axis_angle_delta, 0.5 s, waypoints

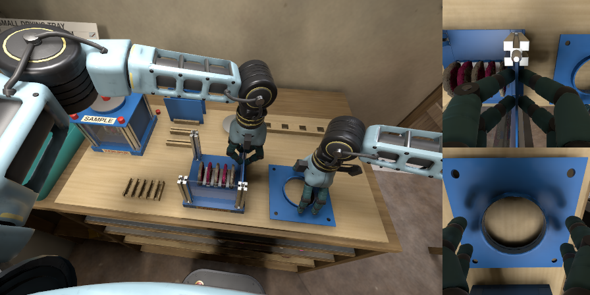R 394 -195 932, -1 0 -100, -100 -1 1, 112, tips 19 -64 131, 19 64 131, -19 64 131, -19 -64 131. L 430 -14 1011, 0 0 -100, -1 -100 0, 1, tips 19 9 131, 19 -8 131, -19 -8 131, -19 9 131. Base. Head 7 54. Camera 126 8 1458, 58 7 -81, 13 -99 0

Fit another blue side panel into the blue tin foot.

right position: 0.0 0.0 0.0; index: 0.0 0.1 0.0; middle: 0.0 0.0 0.0; ring: 0.0 0.0 0.0
left position: 0.0 0.0 -0.1; rotation: 0.30 0.95 -0.02 0.1; gripper: 2.8; thumb: 0.0 1.4 0.0; index: 0.0 -1.4 0.0; middle: 0.0 -1.4 0.0; ring: 0.0 1.3 0.0
base: 0.0 0.0 0.0
